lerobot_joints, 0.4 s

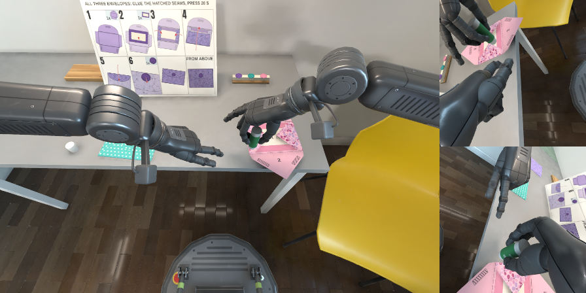R joints 98 53 -87 121 95 -57 -7, 413 -99 105, -2 -2 -100, 27 96 -2, 16, tips 14 36 125, 24 68 125, 5 68 124, -18 138 105, -36 119 90. L joints 113 47 -109 133 80 -52 23, 355 88 71, -6 16 -99, -41 90 17, 0, tips 56 -104 74, 27 -142 97, 5 -40 64, -10 -37 59, -29 -36 55. Torso joints 185. Base. Head 0 49. Camera 149 -3 493, 53 0 -85, 0 -100 0
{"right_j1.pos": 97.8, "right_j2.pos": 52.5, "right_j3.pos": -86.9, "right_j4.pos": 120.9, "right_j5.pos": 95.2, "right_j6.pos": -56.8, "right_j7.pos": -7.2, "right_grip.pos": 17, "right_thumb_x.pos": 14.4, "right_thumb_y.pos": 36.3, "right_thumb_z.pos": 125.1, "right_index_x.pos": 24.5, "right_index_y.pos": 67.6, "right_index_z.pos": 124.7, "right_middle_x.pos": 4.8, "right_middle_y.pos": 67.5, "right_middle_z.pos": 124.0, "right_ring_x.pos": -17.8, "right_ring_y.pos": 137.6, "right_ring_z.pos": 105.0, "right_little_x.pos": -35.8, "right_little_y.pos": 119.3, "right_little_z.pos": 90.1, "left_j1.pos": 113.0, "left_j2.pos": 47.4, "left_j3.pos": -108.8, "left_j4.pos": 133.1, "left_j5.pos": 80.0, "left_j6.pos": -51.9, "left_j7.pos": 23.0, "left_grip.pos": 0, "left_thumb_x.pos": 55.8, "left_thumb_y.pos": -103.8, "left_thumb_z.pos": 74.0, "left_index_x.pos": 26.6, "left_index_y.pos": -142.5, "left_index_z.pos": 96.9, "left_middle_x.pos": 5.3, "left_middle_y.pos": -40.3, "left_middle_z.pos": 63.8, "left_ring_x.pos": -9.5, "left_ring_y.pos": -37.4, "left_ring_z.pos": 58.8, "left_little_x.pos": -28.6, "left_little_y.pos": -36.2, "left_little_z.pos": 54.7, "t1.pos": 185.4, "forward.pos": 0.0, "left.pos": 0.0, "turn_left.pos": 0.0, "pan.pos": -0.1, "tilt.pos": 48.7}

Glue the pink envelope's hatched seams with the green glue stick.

{"right_j1.pos": 97.8, "right_j2.pos": 52.3, "right_j3.pos": -87.0, "right_j4.pos": 120.9, "right_j5.pos": 95.1, "right_j6.pos": -56.9, "right_j7.pos": -7.0, "right_grip.pos": 1, "right_thumb_x.pos": 16.8, "right_thumb_y.pos": 56.4, "right_thumb_z.pos": 118.1, "right_index_x.pos": 22.3, "right_index_y.pos": 57.2, "right_index_z.pos": 121.2, "right_middle_x.pos": 5.3, "right_middle_y.pos": 58.4, "right_middle_z.pos": 120.7, "right_ring_x.pos": -17.7, "right_ring_y.pos": 137.7, "right_ring_z.pos": 104.9, "right_little_x.pos": -35.8, "right_little_y.pos": 119.2, "right_little_z.pos": 90.1, "left_j1.pos": 113.0, "left_j2.pos": 47.7, "left_j3.pos": -108.9, "left_j4.pos": 133.2, "left_j5.pos": 80.1, "left_j6.pos": -51.8, "left_j7.pos": 22.8, "left_grip.pos": 0, "left_thumb_x.pos": 56.4, "left_thumb_y.pos": -103.2, "left_thumb_z.pos": 74.0, "left_index_x.pos": 26.4, "left_index_y.pos": -142.6, "left_index_z.pos": 97.4, "left_middle_x.pos": 5.4, "left_middle_y.pos": -40.1, "left_middle_z.pos": 64.0, "left_ring_x.pos": -9.4, "left_ring_y.pos": -36.9, "left_ring_z.pos": 59.1, "left_little_x.pos": -28.5, "left_little_y.pos": -36.3, "left_little_z.pos": 54.9, "t1.pos": 185.5, "forward.pos": 1.7, "left.pos": -23.1, "turn_left.pos": 0.5, "pan.pos": 0.0, "tilt.pos": 48.7}
